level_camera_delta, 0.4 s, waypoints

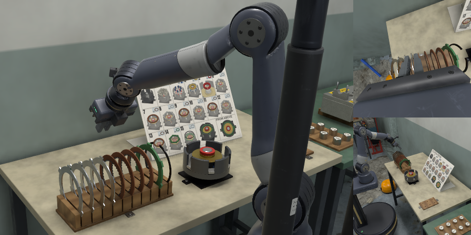R -179 499 1139, -38 78 49, 79 -1 62, 12. Base. Camera 749, 2 38 93, 100 -5 0

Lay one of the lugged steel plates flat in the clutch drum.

R500500500 B480581501
